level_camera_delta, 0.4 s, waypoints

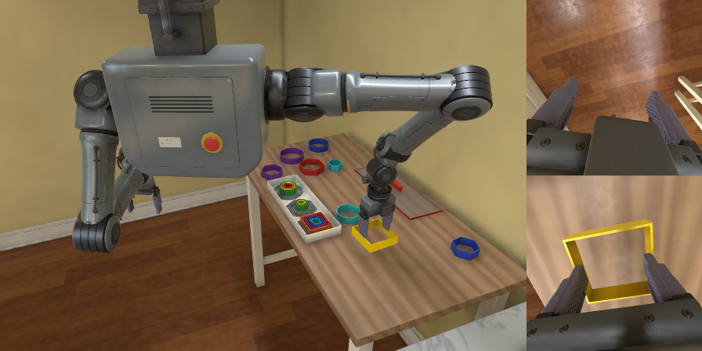R 312 785 978, 1 100 0, 92 -1 38, 75. L -454 781 1136, 0 100 0, 99 0 -13, 94. Base. Camera 1753, -2 51 86, 100 5 0

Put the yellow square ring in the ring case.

R424504570501503501503 L500500500 B500500500
